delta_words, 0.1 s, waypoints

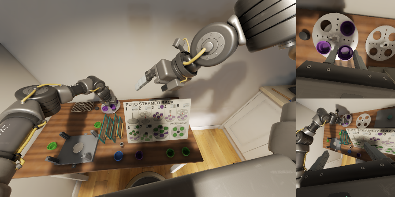R 16 234 273, -56 77 29, 80 42 42, 110. L -288 629 508, 1 97 26, 100 1 -6, 46. Base. Camera 1536, 0 73 68, 100 0 0

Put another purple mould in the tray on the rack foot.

R right 0 L down 1 near 1 tipaway 0 close 1 B500500500
